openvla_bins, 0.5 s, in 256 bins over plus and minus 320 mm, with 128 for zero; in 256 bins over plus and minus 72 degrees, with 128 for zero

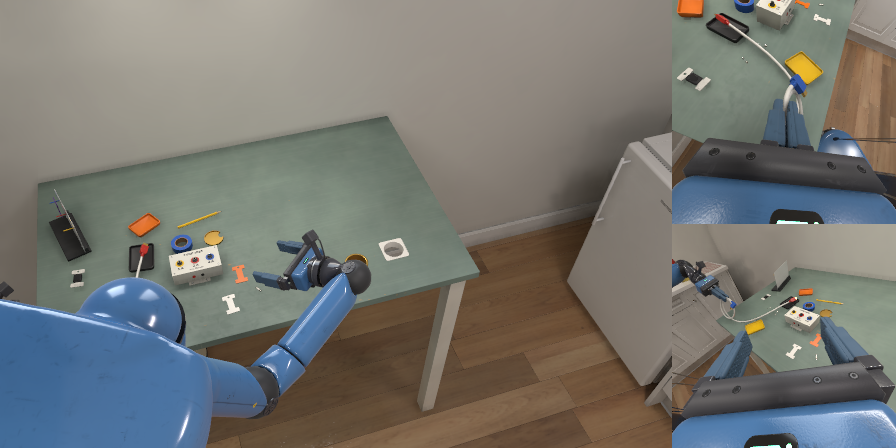R -150 87 1456, -84 -12 53, 47 -65 60, 94. L -693 236 1531, 67 10 73, 53 62 -57, 6. Base. Camera 1402, 0 -68 -74

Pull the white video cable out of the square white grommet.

128 128 128 128 128 128 255 124 136 156 126 125 130 0 128 128 128
